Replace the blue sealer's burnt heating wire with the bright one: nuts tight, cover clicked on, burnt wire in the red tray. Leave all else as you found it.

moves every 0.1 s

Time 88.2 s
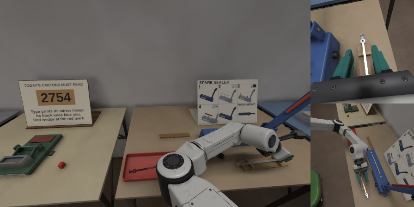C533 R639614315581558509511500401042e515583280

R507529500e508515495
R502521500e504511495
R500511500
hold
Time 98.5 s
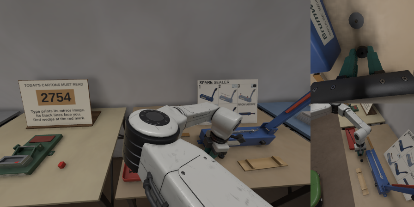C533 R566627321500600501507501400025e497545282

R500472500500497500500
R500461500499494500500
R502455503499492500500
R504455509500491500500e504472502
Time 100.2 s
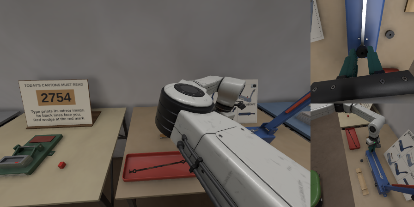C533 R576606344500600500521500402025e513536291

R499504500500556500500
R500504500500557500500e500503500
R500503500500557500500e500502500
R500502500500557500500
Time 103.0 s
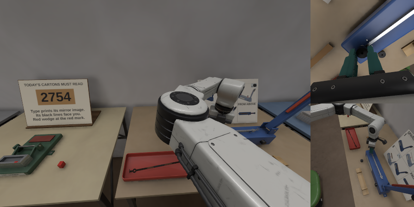C533 R576607344500600500590500457025e513540291

R500500500500500500510
R499500500500500500509
hold
hold
hold
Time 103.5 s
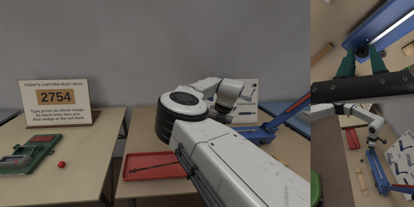C533 R575607344500600500590500457034e512540291

hold
R501499499500496500500
R501499500500476500500
R501499500500455500500e501496501
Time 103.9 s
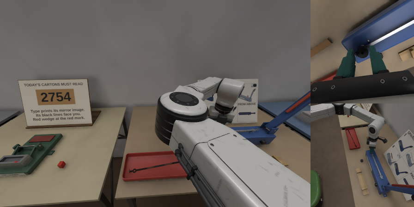C533 R576607344500600500598500479034e512540291

R500498500500444500500
R500497500500442500500
R500499500500442500500e501499501
R500500500500442500500
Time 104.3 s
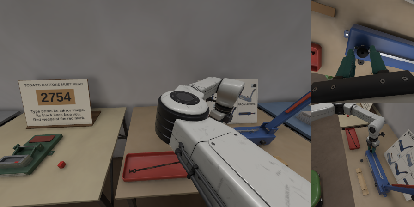C533 R576607344500600500580500560034e513540291

R500499500500441500500e500497501
R500500500500441500500
R500499500500442500500e500498501
R500499500500442500500
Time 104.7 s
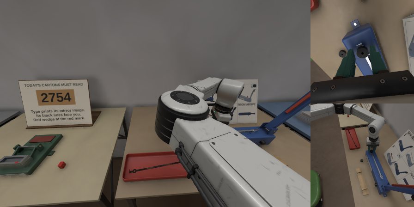C533 R576607344500600500507500600034e513540291

R500499500500441500500e500498501
R501500500500441500500
R500500500500442500500e500498501
R500500500500442500500
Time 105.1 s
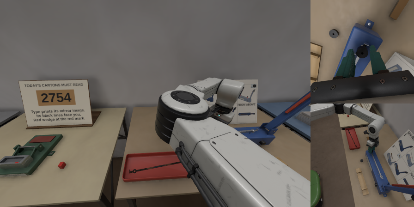C533 R576608344500600500429500570034e513540291

R500499500500442500500e500497500
R500500499500442500500
R500499499500441500500
R500500500500441500500
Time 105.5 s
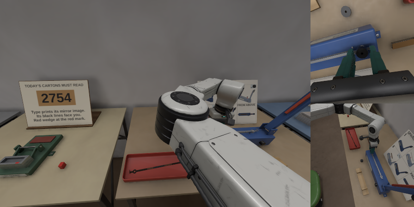C533 R576608344500600500400500492034e513540291

R500499500500442500500
R500500500500442500500
R500500499500441500500
R500500500500441499500
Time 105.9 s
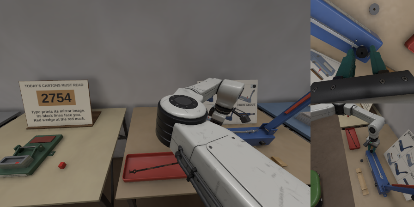C533 R576608344500600500441500419034e513542291

R500499500500442499500
R500500500500442500500
R501500499500442500500
R500499500500445500500
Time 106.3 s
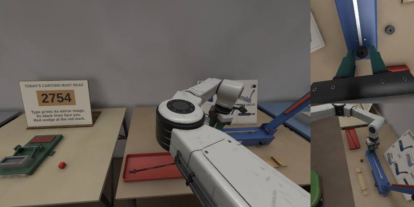C533 R576608344500600500522500403034e512545291

R500499500500465500500
hold
hold
R500500500500500500500
hold
R500500500500500500466
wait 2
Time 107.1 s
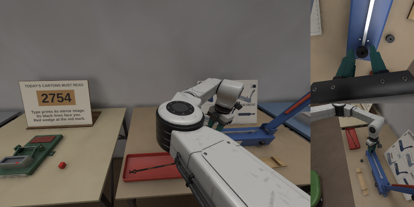C533 R576608344500600500542500409034e512546291

hold
R500500499
hold
hold
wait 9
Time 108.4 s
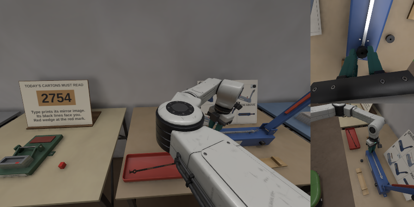C533 R576608344500600500542500409025e512546291

R500500500500504500500
R500500500500524500500
R500500500500546501500e499498499
R500500500500556501500
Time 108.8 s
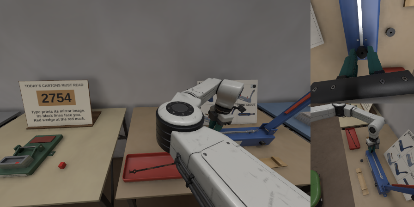C533 R576609344500600500509500400025e513546291

R500500500500558500500e500498500
R500500499500558500500
R500500499500558500500e498498499
R500500500500559500500
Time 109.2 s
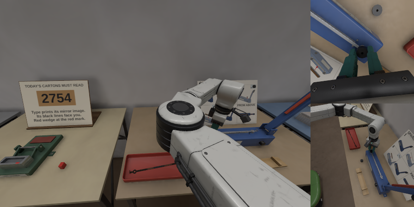C533 R576609344500600500431500428025e513545291

R500500499500559500500e498498499
R500500499500558500500
R500500499500556500500e501498501
R500500500500543500500
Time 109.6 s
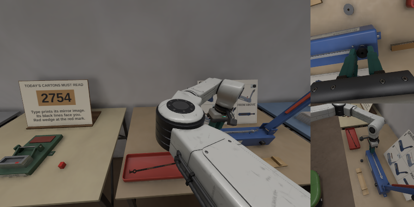C533 R576608344500600501400500504025e512544291

R500500500500528500500
R500500500500521500500
R500500500500519500500
R500500500500519501500
